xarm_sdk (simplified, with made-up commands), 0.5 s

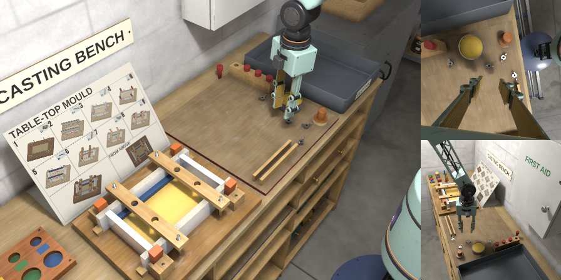R 594 11 113, 1 2 -100, -93 37 0, 52. Camera 85 977 996, 47 -54 -70, -76 -65 0
arm.set_servo_cartesian([593.7, 11.0, 113.0, 179.8, 1.3, -111.8])
arm.set_gripper_position(251)

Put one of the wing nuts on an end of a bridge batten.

arm.set_servo_cartesian([589.8, -33.8, 79.4, 180.1, 0.1, -108.1])
